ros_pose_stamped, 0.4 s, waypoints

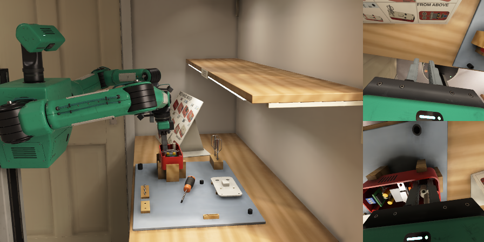R 531 162 104, 6 1 -100, -11 99 1, 20. L 462 398 178, -1 0 -100, 9 -100 0, 22. Base. Camera 595 -1499 577, 0 98 -21, 100 -1 -1
right_pose: {position: {x: 0.5307, y: 0.1615, z: 0.1041}, orientation: {x: -0.053, y: 0.998, z: 0.006, w: 0.032}}
right_gripper: {position: 0.0196}
left_pose: {position: {x: 0.4618, y: 0.3978, z: 0.1782}, orientation: {x: -0.999, y: -0.044, z: 0.004, w: 0.000}}
left_gripper: {position: 0.0220}
base: {forward: 0.0000, left: 0.0000, turn_left: 0.000}

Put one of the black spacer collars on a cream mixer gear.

right_pose: {position: {x: 0.5305, y: 0.1610, z: 0.1041}, orientation: {x: -0.054, y: 0.998, z: 0.006, w: 0.033}}
right_gripper: {position: 0.0346}
left_pose: {position: {x: 0.4615, y: 0.3977, z: 0.1784}, orientation: {x: -0.999, y: -0.044, z: 0.004, w: 0.001}}
